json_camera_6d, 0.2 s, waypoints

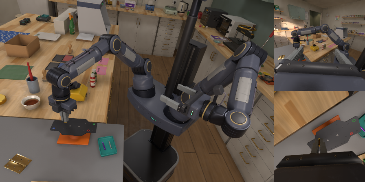R -330 127 794, -14 80 59, 91 34 -25, 5. L 132 6 640, -74 -42 52, 66 -34 67, 110. Camera 702, 14 -80 -59
{"right": {"position": [-0.330, 0.127, 0.794], "rotation": [0.399, -0.499, 0.770, 0.906, 0.343, -0.247], "gripper": 0.005}, "left": {"position": [0.132, 0.006, 0.640], "rotation": [0.110, -0.840, -0.531, 0.659, -0.339, 0.672], "gripper": 0.110}}

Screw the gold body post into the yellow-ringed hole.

{"right": {"position": [-0.330, 0.127, 0.793], "rotation": [0.397, -0.498, 0.771, 0.907, 0.340, -0.247], "gripper": 0.020}, "left": {"position": [0.132, 0.006, 0.640], "rotation": [0.110, -0.841, -0.530, 0.659, -0.338, 0.672], "gripper": 0.110}}
